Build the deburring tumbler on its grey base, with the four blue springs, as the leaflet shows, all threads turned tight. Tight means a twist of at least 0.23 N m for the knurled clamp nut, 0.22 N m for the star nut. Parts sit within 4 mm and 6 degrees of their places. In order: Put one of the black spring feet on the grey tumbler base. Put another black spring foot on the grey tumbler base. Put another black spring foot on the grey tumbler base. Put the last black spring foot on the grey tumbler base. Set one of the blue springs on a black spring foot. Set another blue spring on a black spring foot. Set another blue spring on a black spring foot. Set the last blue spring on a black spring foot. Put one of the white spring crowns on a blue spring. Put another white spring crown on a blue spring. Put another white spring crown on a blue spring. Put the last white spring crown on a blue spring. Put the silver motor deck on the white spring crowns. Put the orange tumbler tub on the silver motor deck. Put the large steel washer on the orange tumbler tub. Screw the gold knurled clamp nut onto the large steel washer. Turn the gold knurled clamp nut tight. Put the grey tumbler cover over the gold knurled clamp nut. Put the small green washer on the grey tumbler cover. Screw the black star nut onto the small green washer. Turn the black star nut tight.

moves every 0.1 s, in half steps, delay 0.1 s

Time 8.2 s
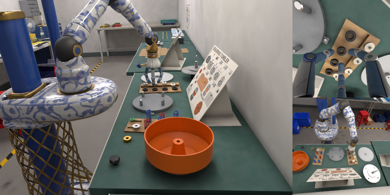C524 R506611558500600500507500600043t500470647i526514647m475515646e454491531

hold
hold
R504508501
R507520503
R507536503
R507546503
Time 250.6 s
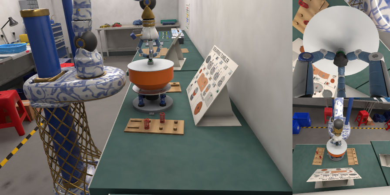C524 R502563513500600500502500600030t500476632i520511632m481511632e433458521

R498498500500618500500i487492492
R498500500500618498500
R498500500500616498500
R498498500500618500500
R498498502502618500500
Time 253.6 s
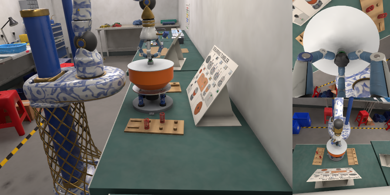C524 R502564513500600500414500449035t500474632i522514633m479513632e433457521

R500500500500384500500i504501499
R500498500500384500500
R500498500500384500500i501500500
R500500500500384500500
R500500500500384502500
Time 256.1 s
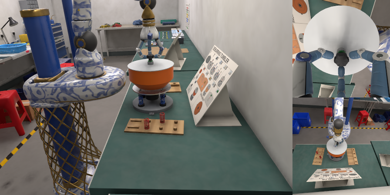C524 R502563513500600500410500543043t500471632i526515632m474515632e433458521

R500500500500498500500
hold
hold
R500500500500504500500t500503500i498499500m502498500
R498500500500508500500t500505500i496498500m504497500
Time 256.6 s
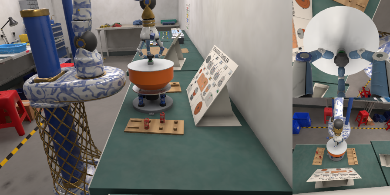C524 R502563513500600500407500537043t500471632i526515632m474515632e433458521

R498500500500508500500t500505500
R500498500500510500500i496498500m504498500
R500500500500518500500t500498500i496498500m504498500
R500500500500532500500i500500501m504498500
R500500500500566500500t500499500m501500500
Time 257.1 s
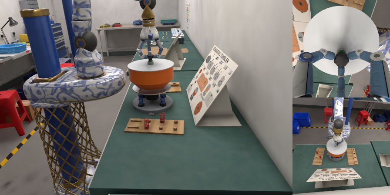C524 R502563513500600500412500547034t500475633i522512633m479512633e433458521

R500500500500600500500t500504498i494497497m505497497
R500500500500616500500t500508496i489494493m509494493
R500500500500616500500t500511494i485492490m514491490
R500498500500618500500t500510495m513491491
R500498500500618500500i488493493
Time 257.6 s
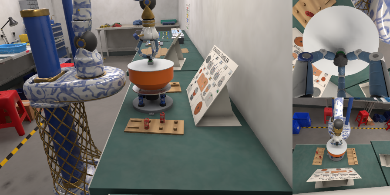C524 R502564513500600500480500598030t500475631i520511632m482512631e433458521

R500498500500618500500
R500498500500618500500
R498498500500616500500
R498498500500616500500
R498498500500618500500
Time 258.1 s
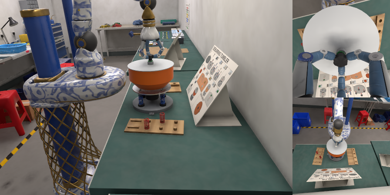C524 R502564513500600500578500562030t500476631i519511632m482512631e433458521

R498498500500618498500
R498498502500618498500
R496498503500618500500
R498498502500616500500
R498498502500618500500
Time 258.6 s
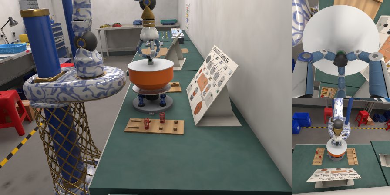C524 R502564513500600500591500458030t500476631i519511632m482512632e433458521

R499498504500618498500
R499498504500618498500
R499498504500616500500
R501498504500618500500
R501498504500618500500
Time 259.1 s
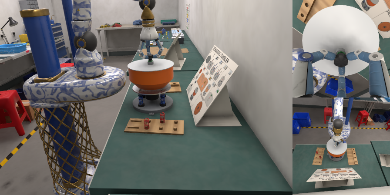C524 R502564513500600500503500400030t500476631i520512632m482512632e433457521

R501498504500618500500
R501498504500616500500
R502498502498614498500
R502498502498596500500
R502498502500572500500
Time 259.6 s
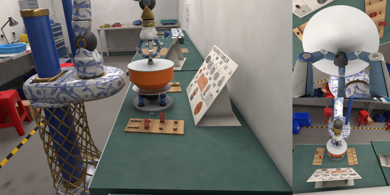C524 R502564513500600500412500452030t500476631i520511632m482512632e433457521

R502498502500540500500
hold
R502498502500502500500i487493492m511490492
hold
hold
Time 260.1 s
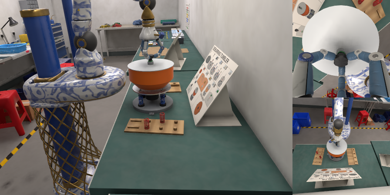C524 R502564513500600500401500485030t500476631i520511632m482512632e433458521

R502498502500494500500t500507496i490495494m509492494
R502498502500488500500t500502499i496498498m503497498
R502498502500472500500t500499500i501500500m500501500
R502498502500450500500t500499500m500501500
R502500502500420500500t500498500i502500500m499501500
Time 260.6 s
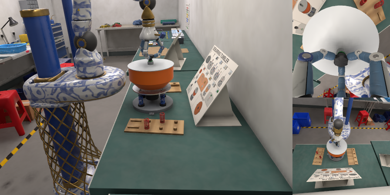C524 R502564513500600500403500476032t500475632i520513632m481513632e433458521

R500500502500396500500t500497500m498501500
R500500500500386500500t500496500i503500500m497502500
R500500500500384500500i503500499m497502499
R500500500500384500500m498501499
R500500500500384500500i501501500m498500500
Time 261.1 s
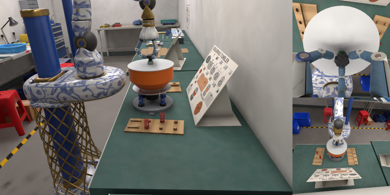C524 R502564513500600500462500408040t500471632i524514632m478515632e433457521

R500498500500384500500t500500501
R500498500500384500500m498500501
R500500500500384502500
R500500500500384502500
R500500500500384500500
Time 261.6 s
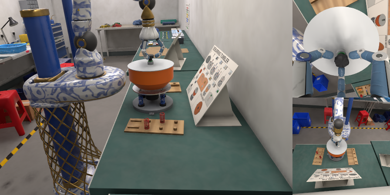C524 R502564513500600500565500424042t500471632i525515632m475515632e433457521

R500500500500384500500
R500500500500384500500
R502500500500384500500
R500500500500384500500
R500500500500384502500
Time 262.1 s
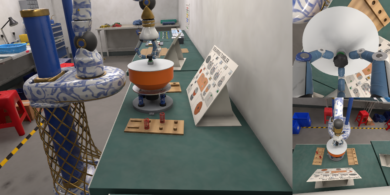C524 R502564513500600500597499523042t500471632i525515632m475515633e433457521

R500500500498384502500
R500498500500384500500
R500498500500384500500
R500500500500384500500
R500500500500384500500
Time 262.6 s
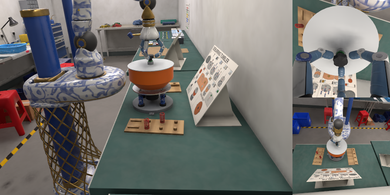C524 R502563513500600500524500597042t500471632i525515632m475515633e433458521

R500500500500384500500
R500500500500384500500
R500500500500388500500
R500500500500406500500
R500498500500428500500
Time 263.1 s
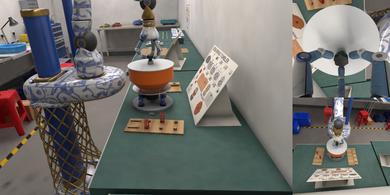C524 R502564513500600500425500566042t500471632i525515632m475515633e433458521

R500498500500460500500
R500500500500486500500
hold
hold
R500500500500504500500t500503500i498499500m502498500
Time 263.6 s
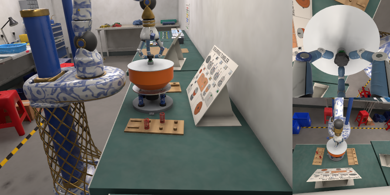C524 R502564513500600500407500537042t500471632i525515632m475515633e433458521

R500500500500508500500t500506500i496498500m504497500
R500500500500508500500i496497500
R500498500500510500500t500504500i499499500m504498500
R500498500500518500500t500498500i501500500m504498500
R498500500500532500500m504498500
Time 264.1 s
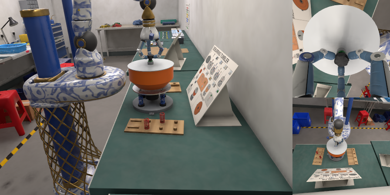C524 R502564513500600500409500542034t500475633i523513633m479512633e433458521

R498500500500566500500m504498500
R500500500500600500500t500502499i497499499m502499499
R502500498500616500500t500507497i491495496m506495496
R500500498500618500500t500512494i486492492m511492491
R498500500500616500500t500512494i487492491m513491490
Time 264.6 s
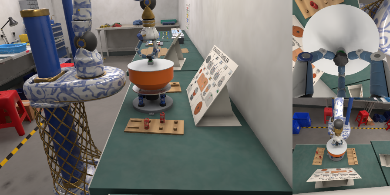C524 R502564514500600500459500591032t500474632i522513632m482511633e433458521

R498500500500616500500i488493493
R498498500500618500500i489493493
R496498501500618500500t500510495
R496498503500618500500
R496498503500618500500
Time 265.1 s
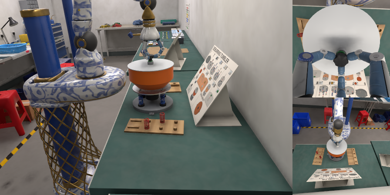C524 R502564513500600500563500578030t500475632i520512631m482511632e434458521

R496498503500618500500
R497498505500616500500
R497498505500616498500
R499498504500618498500
R499498504500618500500i490491493m512491491
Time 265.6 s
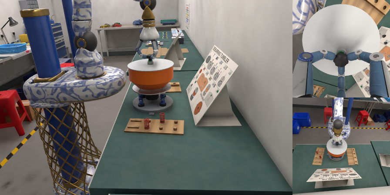C524 R502564513500600500598500479030t500476632i520513631m482511632e433458521

R499500506500618500500
R501500506500616498500
R501498506500616498500
R501498504500618500500
R503500504500618500500
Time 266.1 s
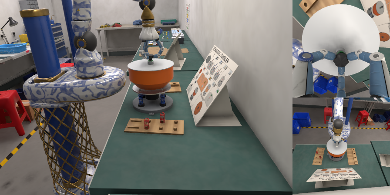C524 R502564513500600500525500403030t500476632i520512631m482511632e433457521

R503500505500618500500
R503498505500616498500
R505498503500616498500
R505498503500614500500
R505498503500596500500
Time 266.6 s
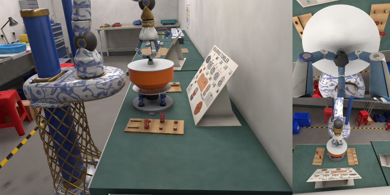C524 R501564513501600500424500435030t500476632i521512631m482511632e433457522

R504498501498572500500
R502498502500540500500m511489491
hold
R502498502500502500500
hold
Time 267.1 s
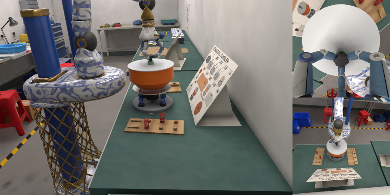C524 R501564513500600500401500485030t500476632i521512631m482511632e433457522

hold
R504498501500494500500t500507497i492493495m509492494
R504498501500488500500t500503499i497497499m503497498
R502498502500472500500t500499500i501500500m499500500
R502498502500450500500t500499500i501500500m499500500
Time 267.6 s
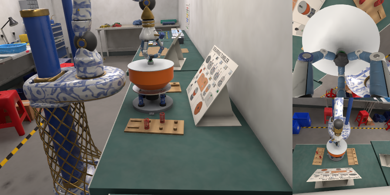C524 R501564513500600500402500482031t500476632i521513632m482511632e433458521

R502500502500420500500t500498500i501500500m499501500
R502500500500396500500t500497499i501500499m499501499
R502500500500386500500t500496500i503501499m497502499
R502500500500384500500m498502499
R500500500500382500500m498502499
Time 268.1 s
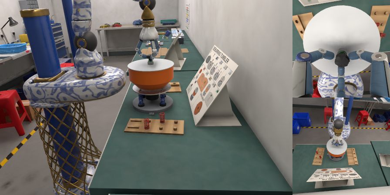C524 R502564513500600500443500418038t500472632i524515632m479512632e433458522

R500500498500384500500i500499500
R500500498500384500500i499499500
R500500500500384500500m501500500
R500498500500384500500i500500501m498501501
R500498500500384500500
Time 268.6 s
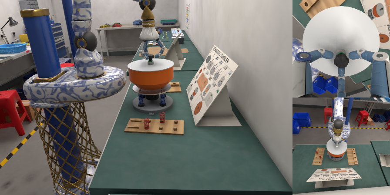C524 R502564513501600500547500412041t500470632i525514631m477514631e433458521

R500500500498384500500
R500500500498384500500
R500500500500384502500
R500500500500384502500
R502500500500384500500
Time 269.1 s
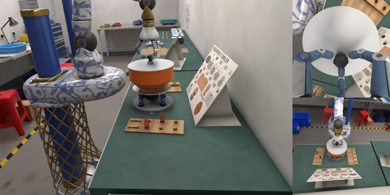C524 R502564513500600500600500502043t500470632i525515632m475515632e433458521

R500500500500384500500
R500500500500384500500
R500500500500384500500
R500498498500384500500
R500498498500384500500
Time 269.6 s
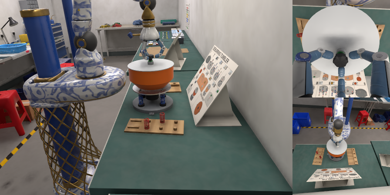C524 R502564513500600500544500590043t500470632i525515632m475515632e433458521

R500500500498384500500
R500500500498384500500
R500500500500384500500
R500500500500388500500
R500500500500404500500
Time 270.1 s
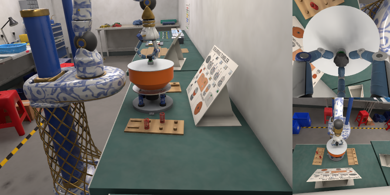C524 R502564513500600500440500580043t500470632i525515632m475515632e433458521

R500500500500428500500
R500500500500460500500
hold
hold
hold
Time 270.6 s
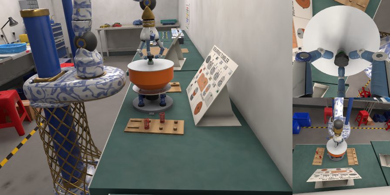C524 R502564513500600500407500537043t500470632i525515632m475515632e434458521

R500498500500504500500t500506500i496498500m503497500
R500498500500506500500
R500500500500508500500i496498500m504498500
R500500500500510500500t500503500i499499500m504498500
R500500500500518500500t500498500i501500500
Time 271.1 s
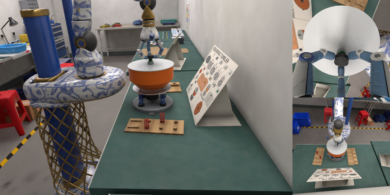C524 R502564513500600500409500540035t500475632i522513633m478513632e433458521

R500500500500534500500m504498500
R500500500500568500500t500501499i496499498m502499499
R500500500500598500500t500506497i490495495m507495495
R502500498500614500500t500510495i486492492m512492492
R500500500500618500500t500510495i486492492m513492492
